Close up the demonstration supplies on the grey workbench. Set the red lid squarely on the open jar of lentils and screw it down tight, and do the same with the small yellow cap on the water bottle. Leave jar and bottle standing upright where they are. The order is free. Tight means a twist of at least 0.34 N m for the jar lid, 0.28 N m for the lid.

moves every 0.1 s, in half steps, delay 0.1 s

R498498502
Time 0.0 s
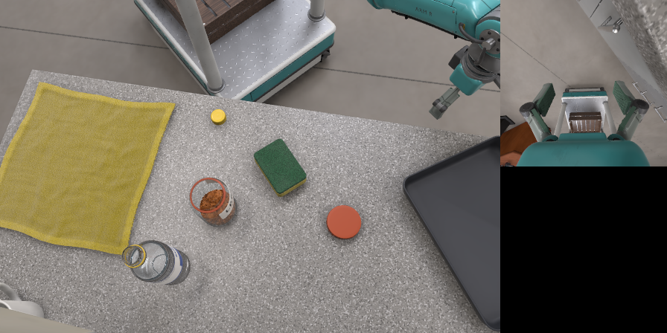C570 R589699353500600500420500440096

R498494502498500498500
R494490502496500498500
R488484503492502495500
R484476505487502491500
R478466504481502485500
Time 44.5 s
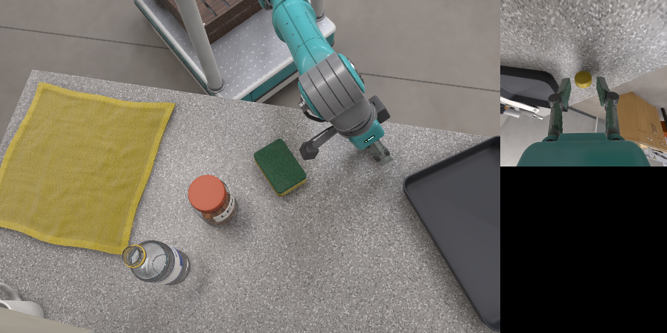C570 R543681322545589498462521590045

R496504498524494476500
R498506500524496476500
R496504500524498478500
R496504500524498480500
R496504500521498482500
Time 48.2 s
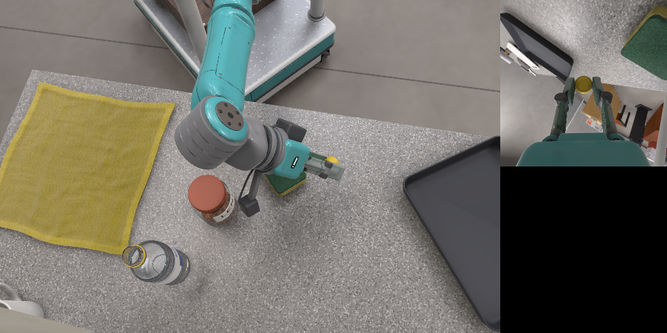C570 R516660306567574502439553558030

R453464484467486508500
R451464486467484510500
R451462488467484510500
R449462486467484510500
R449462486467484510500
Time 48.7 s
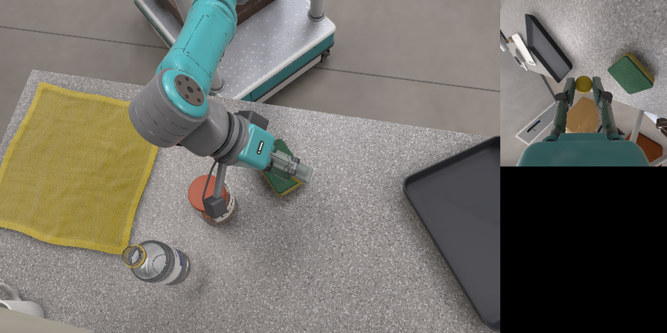C570 R503651301562578487428562529030

R451464486467484512500
R449466484469484514500
R447466480471484514500
R448464478469484516500
R446464476469484516500
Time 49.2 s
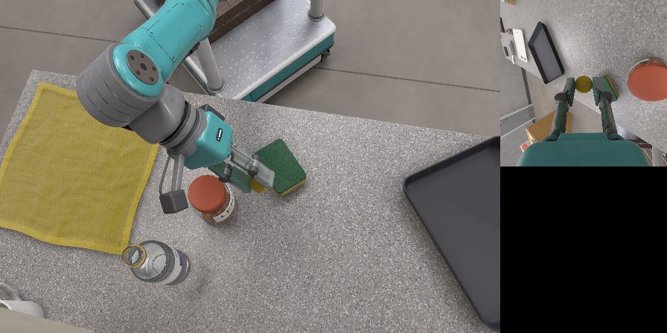C570 R488642296556578473418558498030

R448468474471484516500
R446468470471486518500
R444468466470486520500
R443472462472484522500
R441474457474484522500
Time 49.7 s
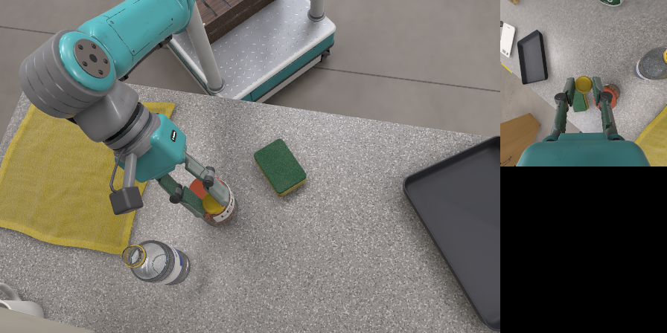C570 R473634286548578459412538471030

R441474459476486524500
R441476461476486526500
R442480466478486524500
R446482470480488521500
R450492476485490517500
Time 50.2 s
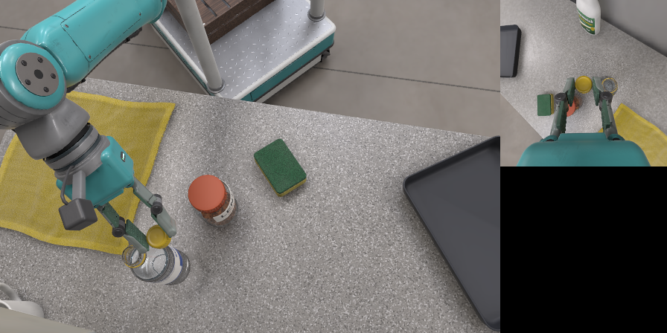C570 R456628275538577448413510452030

R455502481491492513500
R467508485495498508500
R479506492498500504500
R490504499498500502500
hold
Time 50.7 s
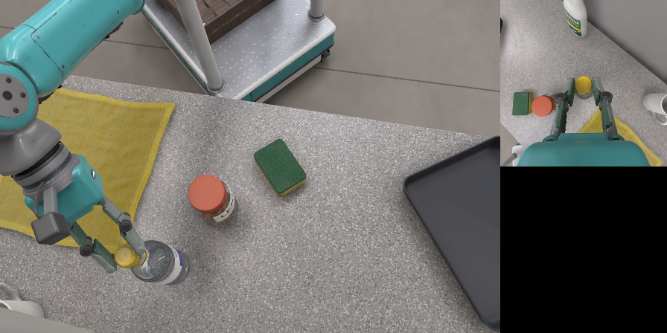C570 R447630270534577445415500447030

hold
hold
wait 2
R504494504
hold
hold
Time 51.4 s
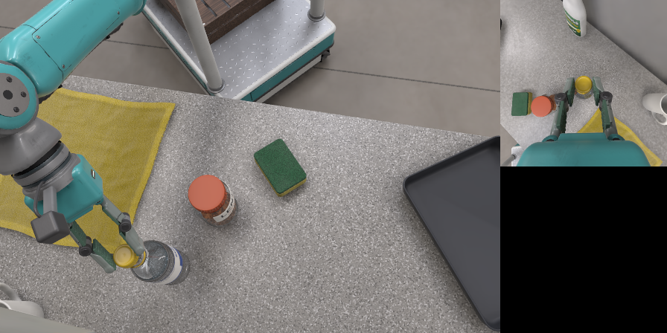C570 R447630270533577445415500448030

hold
R502498504
R502502506
R501506508
R502506506
R502508504
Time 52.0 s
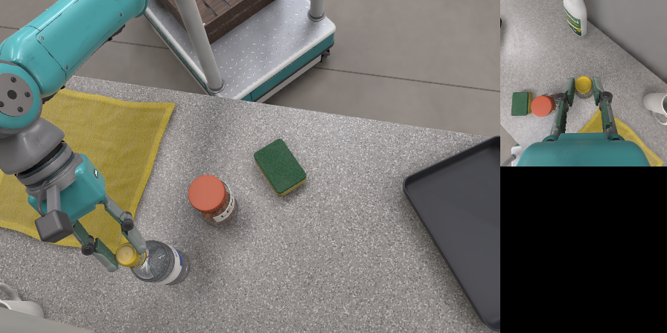C570 R447631270533577445415500448030

R502508502
R500496504
hold
hold
hold
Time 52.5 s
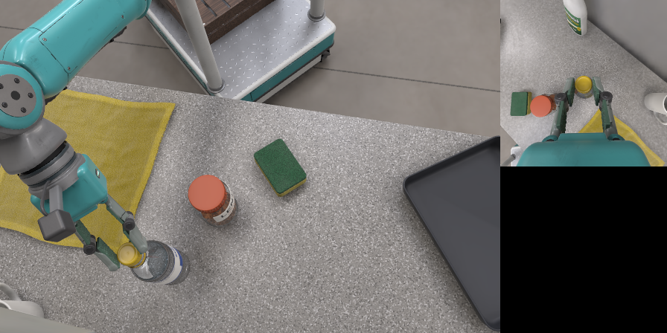C570 R447632270533577445415500448030

hold
hold
hold
R502494502
R502492502
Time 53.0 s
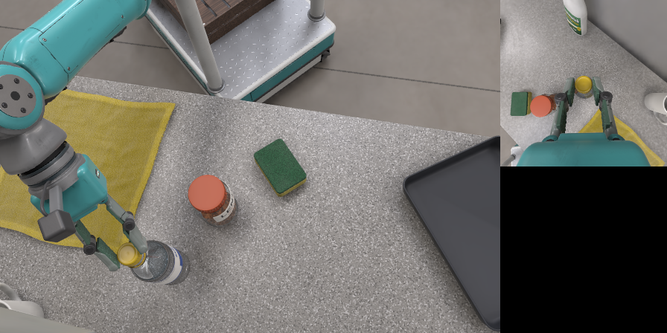C570 R447632270533577445415500448030

R500492504
R498494504
R500498502
R500504502
R502506504
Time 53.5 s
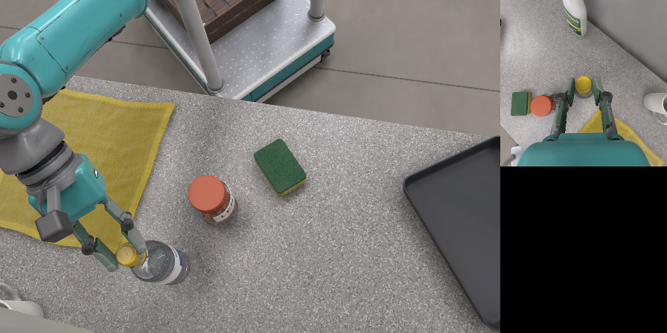C570 R447632270533577445415500448030

R500506504
R500506504
R500508504
R502508504
R500496504
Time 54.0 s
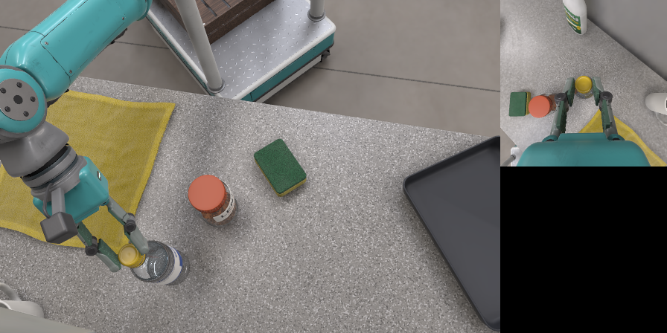C570 R447634270534577445415500448030

R500496502
hold
hold
hold
hold
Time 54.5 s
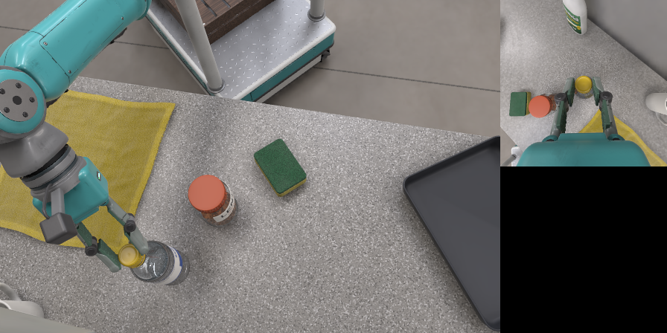C570 R447634270534577445415500448030

R502510502500516500500
R504520502502530502500
R506522502504536502500
R504524502502538500500
R504524502502536500500
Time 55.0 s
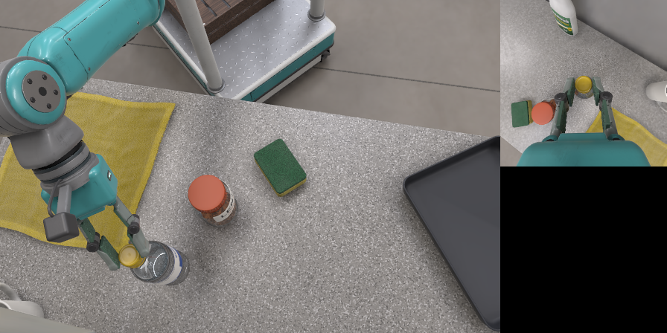C570 R447634270523577440407500464030

R504524502504536502500
R502524502504536502500
R504524502504536502500
R502524502504538502500
R502524502504538502500
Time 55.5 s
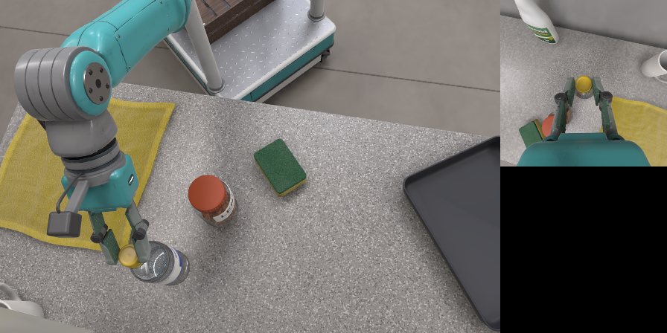C570 R448634270502576436400500498030

R502524502504536502500
R502524502504536502500
R502524502506538502500
R500524502506538502500
R500524502506538502500
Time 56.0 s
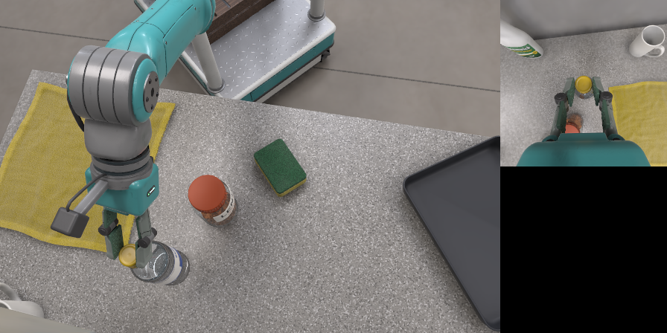C570 R449634270480576439405501532030

R500524502506538502500
R500524502506536502500
R500522502506536502500
R500514504506538502500
R502506504504534502513
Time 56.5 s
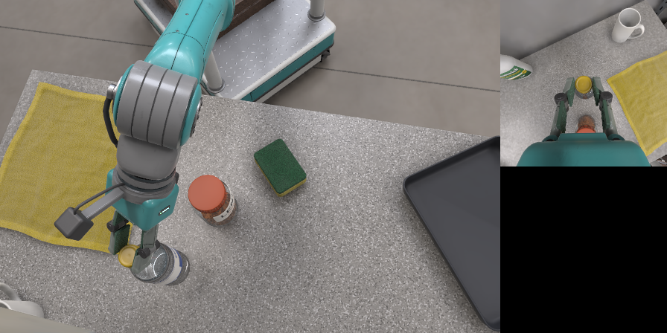C570 R449634270460576449422501563030

R500504504504522502500
hold
hold
hold
hold
